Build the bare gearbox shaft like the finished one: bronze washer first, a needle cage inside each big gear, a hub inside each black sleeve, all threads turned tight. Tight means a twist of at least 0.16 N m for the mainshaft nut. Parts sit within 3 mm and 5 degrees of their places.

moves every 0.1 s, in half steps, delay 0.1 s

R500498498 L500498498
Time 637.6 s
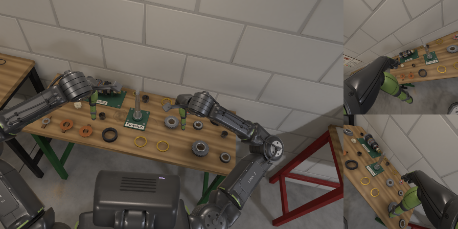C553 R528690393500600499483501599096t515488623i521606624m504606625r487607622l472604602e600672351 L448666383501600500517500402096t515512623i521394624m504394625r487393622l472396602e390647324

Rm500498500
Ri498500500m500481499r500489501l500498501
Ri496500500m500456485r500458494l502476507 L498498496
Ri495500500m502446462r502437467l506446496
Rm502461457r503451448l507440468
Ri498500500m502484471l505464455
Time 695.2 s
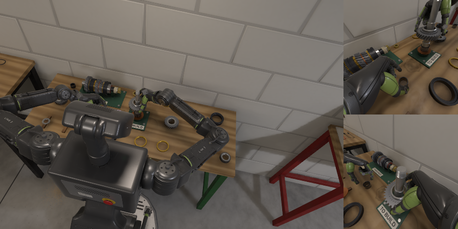C553 R481747450450586489475499597062t513494625i513598625m506545563r490543556l478542551e572717384 L430764448544586473445501416031t515485624i515421626m506456574r490460566l478461560e339708394

R502542498
R502526498
R502508498
hold
hold
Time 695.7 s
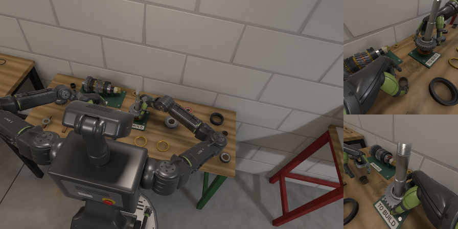C553 R481759450450586489475498597062t513494625i513598625m506545563r490543556l478542551e571723383 L430764448544586473445501416031t515485624i515421626m506456574r490460566l478461560e339708394

hold
hold
R503492495
Rt505544500i505451495
R504492497
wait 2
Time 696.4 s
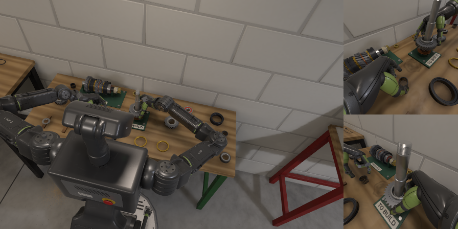C553 R481759449450586489475498597062t514494625i515597625m506545563r490543556l478542551e571723382 L430764448544586473445501416031t515485624i515421626m506456574r490460566l478461560e339708394

hold
hold
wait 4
R502496498498500502500
R502498498
R502502498498500502500
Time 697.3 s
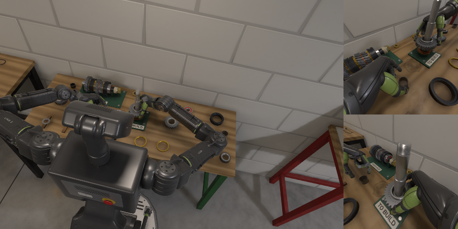C553 R481759449449585488475499597062t514494625i515597625m506545563r490543556l478542551e571723382 L430764448544586473445501416031t515485624i515421626m506456574r490460566l478461560e339708394

R502508498
R504518497t506544500
R503528495
R501534496e497512496
R499538494t496544500i503451495e497512496
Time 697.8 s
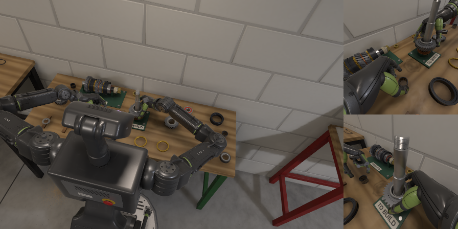C553 R481761450448585488475499597062t520494625i515597625m506545563r490543556l478542551e571725382 L430764448544586473445501416031t515485624i515421626m506456574r490460566l478461560e339708394

R499538494t494547499i503453496e497514496
Re497514496
Rt501547499i505452496
hold
Rt502547499
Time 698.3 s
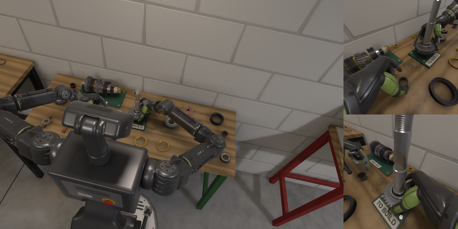C553 R481766449448585487475499597062t519494625i514597625m506545563r490543556l478542551e571726382 L430764448544586473445501416031t515485624i515421626m506456574r490460566l478461560e340708394

hold
Rt503547499
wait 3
Rt503547499
hold
hold
R502496498
R502492500t504547499
R502492500
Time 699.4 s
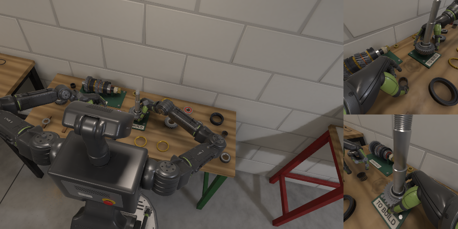C553 R482766449448585488475499597062t522494625i514597625m506545563r490543556l478542551e571726381 L431764448544586473445501416031t515485624i515421626m506456574r490460566l478461560e339708394

hold
hold
R502492498504500501500
R501494496508500500500
R504498497
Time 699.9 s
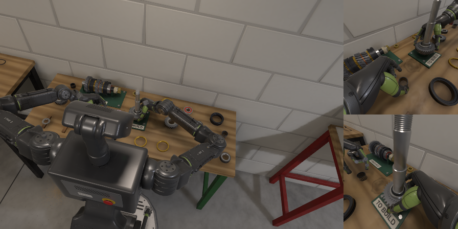C553 R482766449448585488475498597062t523494625i513597625m506545563r490543556l478542551e571726381 L430764448544586473445501416031t515485624i515421626m506456574r490460566l478461560e339708394

R504504497t503546499i504453496
hold
hold
R502494498
Rt499546499
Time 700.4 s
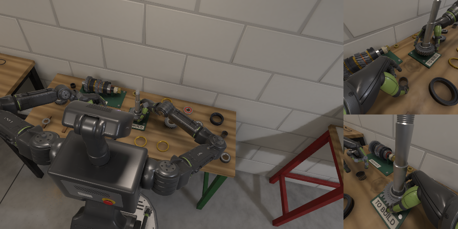C553 R482767449448585490475496597061t525495625i511597625m506545563r490543556l478542551e572727380 L430764448544586473445501416031t515485624i515421626m506456574r490460566l478461560e339708394

hold
hold
hold
R502498498t499535502i504464500
Rt499511502i501488502
Rt500499500i500501500
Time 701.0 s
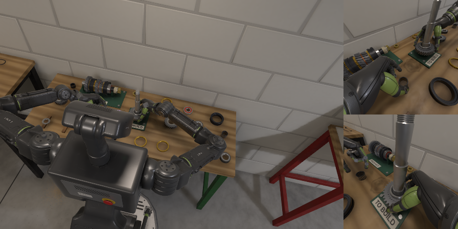C553 R482767449448585491475496597062t524494625i511597625m506545563r490543556l478542551e572727380 L430764448544586473445501416031t515485624i515421626m506456574r490460566l478461560e339708394

Rt501498499i500503500
Rt501498499i500503500
R502500498
Rt500499500
Rt496501501i501501500m500499504r500499502l500499501
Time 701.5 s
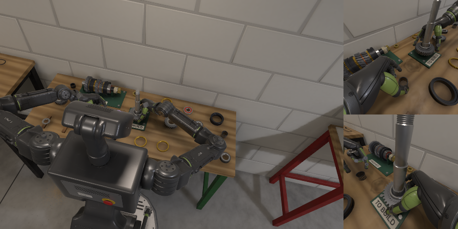C553 R482767449448585491475496597067t525491624i511601624m506545563r490543556l478542551e572727380 L430764448544586473445501416031t515485624i515421626m506456574r490460566l478461560e339708394

hold
Ri502501500l500500502
Rt498501500r500500502l500500501
Rm500500501l500500502
Rr500499502
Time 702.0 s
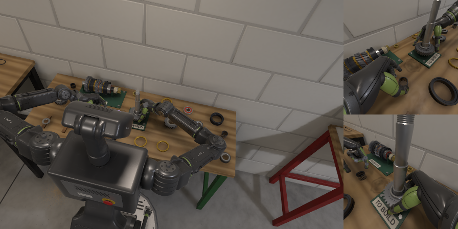C553 R482767449448585490475496597067t521492624i513603624m506544567r490542559l478541553e572727380 L430764448544586473445501416031t515485624i515421626m506456574r490460566l478461560e339708394

hold
Rl501499500
Rl501499500
hold
hold
R502500500
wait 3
R514490499i499500500
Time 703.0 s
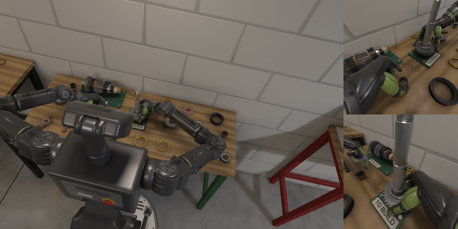C553 R482767449448585490475496597067t521491624i513603624m506544568r490541560l478540554e571727380 L430764448544586473445501416031t515485624i515421626m506456574r490460566l478461560e339708394

R531480502
R552466505
R569456506t495507500i503494501m500499507r500499506l501499505
R576456492t495514500i503488501
R572466471500498500500i502488500e541470453
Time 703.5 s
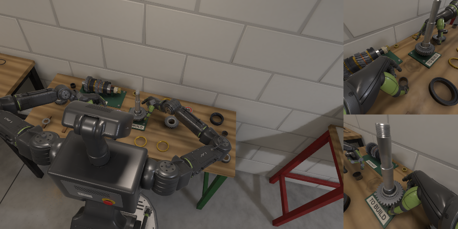C553 R492761451448585490475496597063t519494624i513600625m506544569r490541562l479540555e576723376 L430764448544586473445501416031t515485624i515421626m506456574r490460566l478461560e339708394

R558482443500496498500t498511500i500489500
R547494421500496498500t499505500i500496500
R540504408498494498500t500515500i501487500m500500498r500500498l500500499
R539506404498494498500t500504500i500496500m500501500r499500500l500500501
R537508402498494498500t501514499i501486499m500500498r500500498l500500499
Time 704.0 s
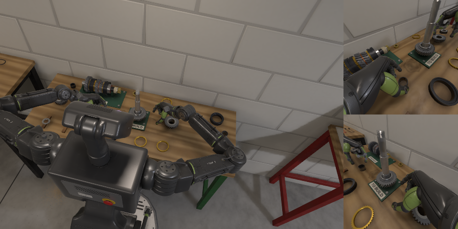C553 R507758435450586489473497596036t515512625i515583626m506543574r490540566l479539559e588717359 L430764448544586473445501416031t515485624i515421626m506456574r490460566l478461560e339708394

R535508403498494500500t500495500i499504500m500500501r500500501l500500501
R532514409498494500500
R528522420498494498500
R519536443
R511546465
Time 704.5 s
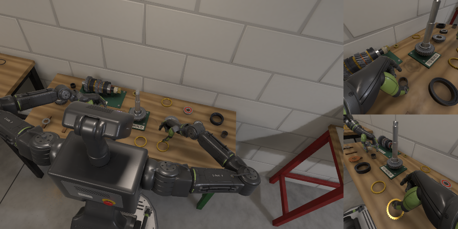C553 R516761411451586485468498595036t515512625i515583626m506543574r490540566l479539560e594711335 L431764448544586473445501416031t515485624i515421626m506456574r490460566l478461560e340708394

R507542484t500499500
R503532495
R500516500
R500504500
hold
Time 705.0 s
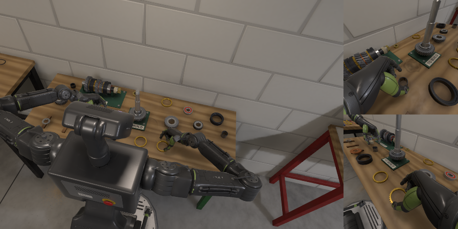C553 R518770406451586484467499594038t515510625i515583626m506543574r490540566l479539560e594711332 L431764448544586473445501416031t515485624i515421626m506456574r490460566l478461560e340708394

hold
hold
hold
R498498500
hold
hold
R500498500
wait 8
R500510498
